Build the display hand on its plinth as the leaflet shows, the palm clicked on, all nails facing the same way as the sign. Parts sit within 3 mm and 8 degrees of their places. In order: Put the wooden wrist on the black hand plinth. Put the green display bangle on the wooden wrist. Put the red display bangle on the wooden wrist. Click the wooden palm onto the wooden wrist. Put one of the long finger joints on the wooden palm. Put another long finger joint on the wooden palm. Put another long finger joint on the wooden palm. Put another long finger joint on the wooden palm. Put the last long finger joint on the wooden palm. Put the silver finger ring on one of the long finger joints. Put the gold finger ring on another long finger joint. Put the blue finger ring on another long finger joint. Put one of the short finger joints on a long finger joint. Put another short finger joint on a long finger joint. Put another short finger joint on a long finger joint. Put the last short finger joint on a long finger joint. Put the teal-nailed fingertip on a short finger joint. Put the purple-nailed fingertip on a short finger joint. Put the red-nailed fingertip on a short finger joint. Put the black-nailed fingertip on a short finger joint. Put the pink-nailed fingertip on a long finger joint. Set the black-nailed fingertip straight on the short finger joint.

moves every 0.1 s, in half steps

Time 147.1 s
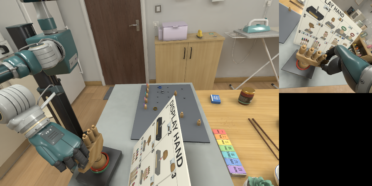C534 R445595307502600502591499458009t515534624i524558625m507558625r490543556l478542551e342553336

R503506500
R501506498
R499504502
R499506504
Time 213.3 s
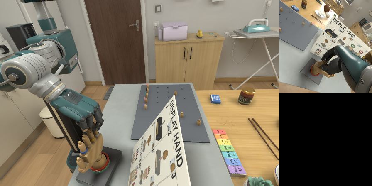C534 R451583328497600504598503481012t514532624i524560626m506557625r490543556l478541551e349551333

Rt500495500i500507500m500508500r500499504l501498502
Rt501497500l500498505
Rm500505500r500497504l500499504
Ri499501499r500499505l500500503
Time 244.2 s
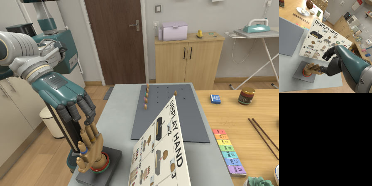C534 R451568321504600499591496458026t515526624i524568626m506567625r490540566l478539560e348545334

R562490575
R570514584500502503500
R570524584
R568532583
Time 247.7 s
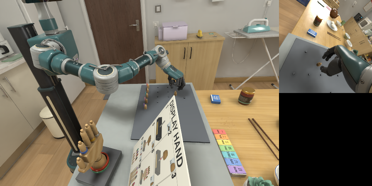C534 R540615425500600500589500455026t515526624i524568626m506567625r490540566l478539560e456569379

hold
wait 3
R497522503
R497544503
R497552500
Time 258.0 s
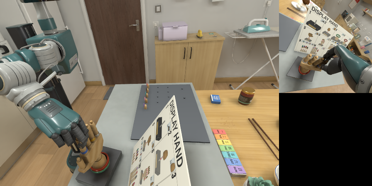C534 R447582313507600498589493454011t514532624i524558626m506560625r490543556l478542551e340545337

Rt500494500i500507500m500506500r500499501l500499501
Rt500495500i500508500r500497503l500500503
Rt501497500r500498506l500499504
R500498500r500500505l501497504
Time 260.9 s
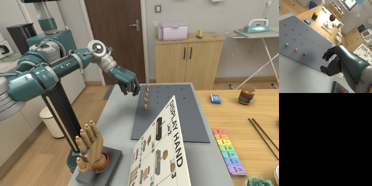C534 R479592385502600499598498481025t515527624i524567626m507567625r490540566l478539559e397553329

R536536592502490501500e593526527
R536536592500488500500
R538534591500490500500
R536536592502490501500
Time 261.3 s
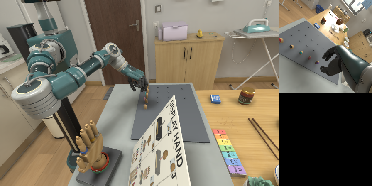C534 R487600404501600500599499489025t515527624i524567626m507567625r490540566l478539559e418559337

R538538591500490500500
R534540585499492502500
R530542579500494500500
R519546554
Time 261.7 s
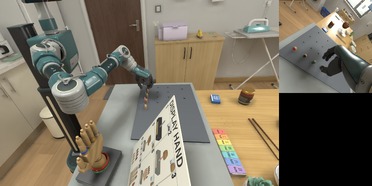C534 R495609422499600500600501495025t515527624i524567626m507567625r490540566l478539559e434567349

R507546525
R501528508
hold
hold
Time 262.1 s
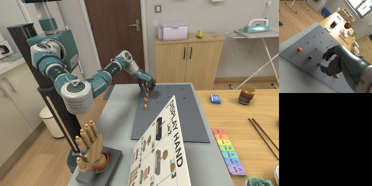C534 R497615426500600500600500495025t515527624i524567626m507567625r490540566l478539559e436570352

hold
hold
hold
R497498500
hold
R496498502
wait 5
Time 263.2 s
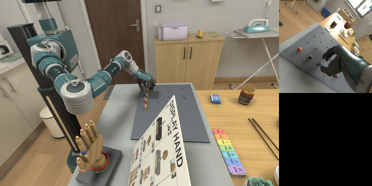C534 R496615425500600500600500495025t515527624i524567626m507567625r490540566l478539559e436570351

R497522500e497502497
R497544500e494510500
R499548502
R499540502
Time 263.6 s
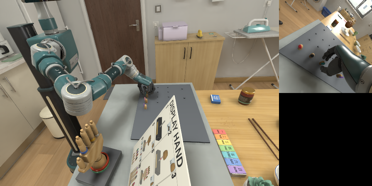C534 R496621425500600500600500495025t515527624i524567626m507567625r490540566l478539559e435572352

R497522500
R497506503
R497500503
hold
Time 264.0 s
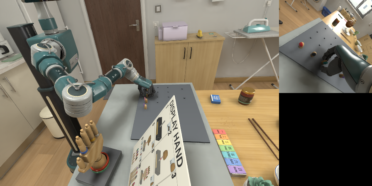C534 R496625425500600500600500495025t515527624i524567626m507567625r490540566l478539559e434574352

Rt500503500i500497500m500498500
Rt500505500i500494500m500496500
hold
Rt500504500i500494499m500496500
Rt500504500i500494500m500496500
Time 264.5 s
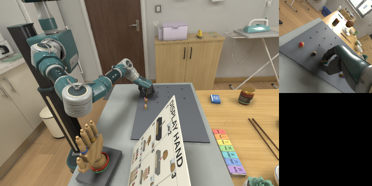C534 R496625425500600500600500495015t515532624i524561625m507563625r490540566l478539559e434574352

Rt500504500m500496500
Rt500504500i500501500m500496500
Rt500502499i500498499m499500500
Rt500506498i499495498m499498499r500500498l501500499
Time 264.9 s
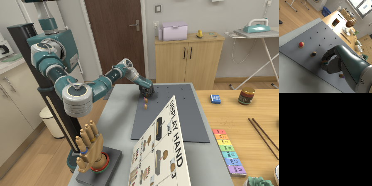C534 R496625425500600500600500495010t515534625i524559626m507560625r490540566l478539559e434574352

Rt500504499i499495499m500499499r500500497l501500497
Rt501505499m500498499
Rr500500497l500500497
Rt501505498m500497499r500500497l500500498
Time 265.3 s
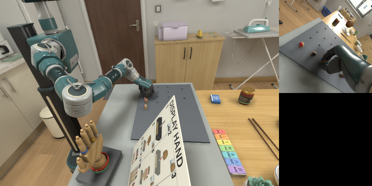C534 R496625425500600500600500495009t515535624i524558626m506560625r490540562l479539556e434574352

Ri499496498l500501498
Rt501505498i499495498r500500497l501501498
R499496502l500501498
R497480500
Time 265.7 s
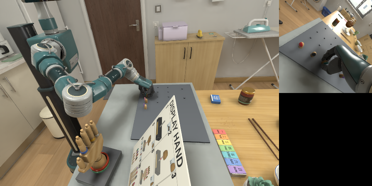C534 R496625425500600500600500495008t515535624i524558625m506559625r490540559l479540553e434574352

R496460499t501506499r500501498l500501498
R487440481500502500500
R480428459500504500500
R469430438500506500500r499501499
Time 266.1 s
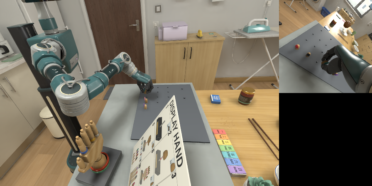C534 R494614421500600500600500494008t515535624i524557625m506559625r490541557l479541552e432568348

R463438423500510500500t501507498m500497498
R458446414500510500500t501508497m500496498r499501499e422454443
R458452411498510499500i499496499r500501499
R455454411500510500500t500506498m500497499l500501499
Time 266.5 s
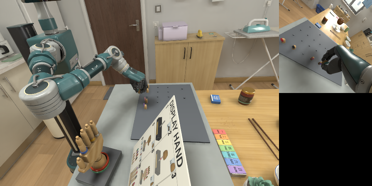C534 R486602402501600500599499487007t515536624i524557625m506559625r490542556l479541551e415559336

R455456411501510498500t500504499i499497499m500498499
R457454410501510498500l500500501
R457454410500510500500r500500501
R457454410500510500500
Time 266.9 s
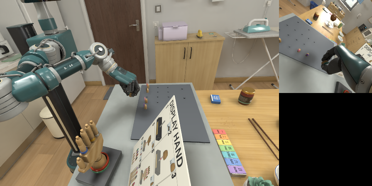C534 R476592382502600501598498479008t515535624i523557625m507559624r490543556l478542552e393551328

R457456410500510500500
R457456410500510500500
R455456411500512500500
R455454411498512499500e411486511
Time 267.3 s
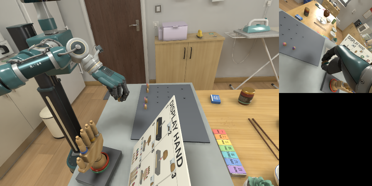C534 R467583363502600501596498472008t515535624i523557625m507559624r490543557l478542552e371545328

R455454411498510499500e416492514
R457456410501510498500e425494517
R457456410500510500500e435496517
R457460412500508500500e445496518
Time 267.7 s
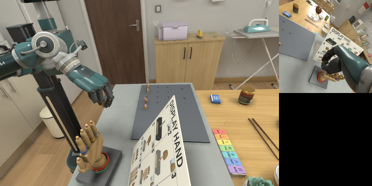C534 R458573343504600501593497464008t515535624i523557625m507559624r490543557l478542552e355543332

R460468418500506500500e454500516
R472494441e465500512
R485522468t501507498i500497499m500497499
R495522488t501508498r500500499l500500499
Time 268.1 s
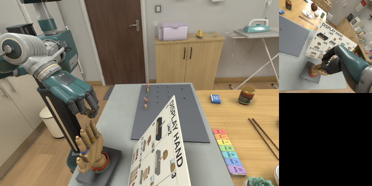C534 R452572329504600501592497462008t515535624i523557625m507559624r490543557l478542552e347543334

Rm499496499
Rt500505499m499497499
Rl501500500
Rr500500501
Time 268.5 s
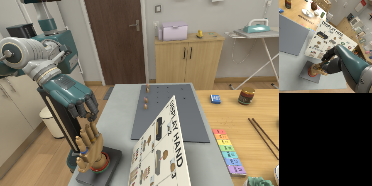C534 R451573329504600501592497462008t515535624i524557625m506559625r490542556l478542551e346543335

Rl501500501
R502500504
hold
hold
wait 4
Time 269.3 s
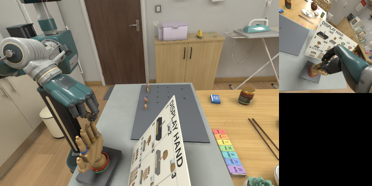C534 R452573329504600501592497462008t515535624i524556625m506559625r490542557l479542552e346543335

R499500504498506499500
R499500504498514496500
R498502506497522495500
R498502506497524495500
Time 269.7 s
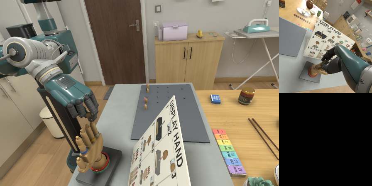C534 R452573329506600500589495456008t515535624i524556625m506559625r490542557l479542552e346543335

R499502504495518496500
R500504503498510499500
R500506500
R501506498
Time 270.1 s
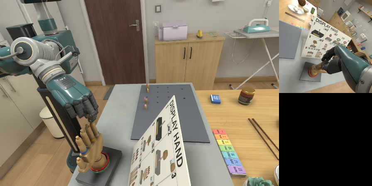C534 R451574329508600497584492446008t515535624i524556625m506559625r490542557l479542552e346542335

R500506500
R500506503
R499504504
hold
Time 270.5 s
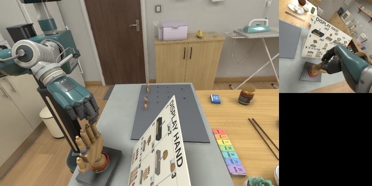C534 R452576329507600497584492446008t515535624i524556625m506559625r490542557l479542552e345542335

R500500503
hold
hold
hold
R500502503
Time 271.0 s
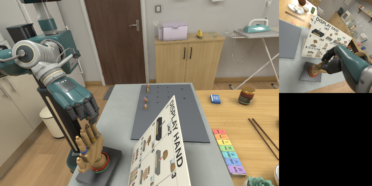C534 R452576329507600497584492446008t515535624i524556625m506559625r490542557l479542552e345542335

R500506503
R499508502
hold
hold
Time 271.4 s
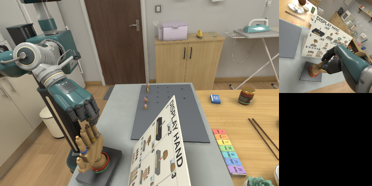C534 R451577329508600497584492446008t515535624i524556625m506559625r490542557l479542552e345542335

hold
hold
Rt501503499i499499500m500498499
Rt500501500i500499500m500499500
Rt500499500i500501500m500501500
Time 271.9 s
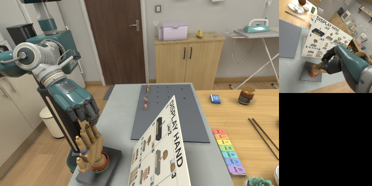C534 R451577329508600497584492446008t515535624i524557625m506559625r490542557l479542552e345542335

Rt500498500i500502500m500502500
Rt500498500i500503500m500503500
Rt500497500i500503500m500503500
Rt500496500i500506500m500504500r500500502l500499502
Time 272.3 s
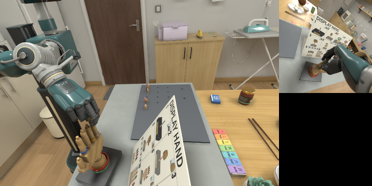C534 R451577329508600497584492446014t515532624i524560625m506562625r490542557l479542552e345542335

Rr500500504l500498504
Ri500504500r500499504l500500503
Rt500499500r500500504l500500503
Rr500500502l500500502
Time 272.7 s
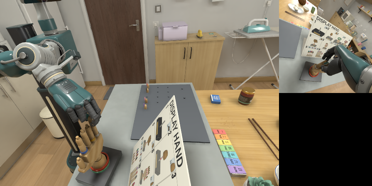C534 R451577329508600497584492446021t515529624i524565625m506565625r490542562l478541556e345542335

Rr500500502
Rm501500500r500500502l500500501
Rl500500501
Rr500499501
R500490503t500497500i500502500m500502500r500499501
